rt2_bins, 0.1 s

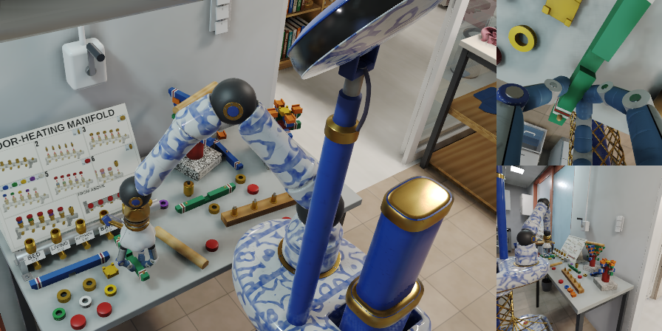R 331 335 803, -1 1 -100, -5 -100 -1, 10, tips 0 -18 146, 5 9 142, -5 9 142. Base. Camera -528 791 1964, 56 -52 -64, -62 -78 9

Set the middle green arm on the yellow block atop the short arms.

0 128 123 133 128 128 128 208 128 128 128 128 128 128 128 128 128 128 128 128
